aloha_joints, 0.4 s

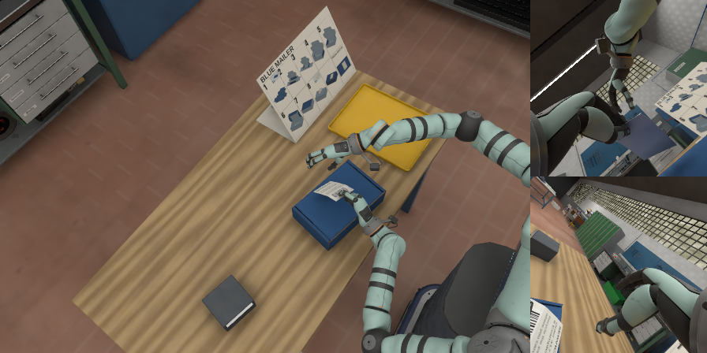R joints 74 44 -46 85 69 -47 30, 673 -52 235, 38 31 -87, 69 53 49, 59, tips 13 4 105, 18 75 106, 3 76 105. L joints 52 25 -61 100 104 69 -105, 580 -32 172, 90 -26 -35, -33 10 -94, 0, tips 13 -33 104, 19 -40 105, 4 -44 104. Torso joints 217. Base. Camera 346 552 1423, 33 -36 -87, -84 -54 -10
[0.913, 0.444, -1.070, 1.753, 1.815, 1.197, -1.827, 0.00, 0.013, -0.033, 0.104, 0.019, -0.040, 0.105, 0.004, -0.044, 0.104, 1.286, 0.763, -0.799, 1.492, 1.213, -0.814, 0.532, 0.73, 0.013, 0.004, 0.105, 0.018, 0.075, 0.106, 0.003, 0.076, 0.105, 0.217, 0.000, 0.000, 0.000]

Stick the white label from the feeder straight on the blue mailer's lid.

[0.920, 0.407, -1.075, 1.732, 1.805, 1.201, -1.830, 0.01, 0.016, -0.042, 0.101, 0.017, -0.034, 0.102, 0.004, -0.041, 0.103, 1.292, 0.757, -0.800, 1.479, 1.216, -0.806, 0.515, 0.74, 0.013, 0.003, 0.105, 0.018, 0.075, 0.106, 0.003, 0.076, 0.105, 0.217, 0.000, 0.000, 0.000]
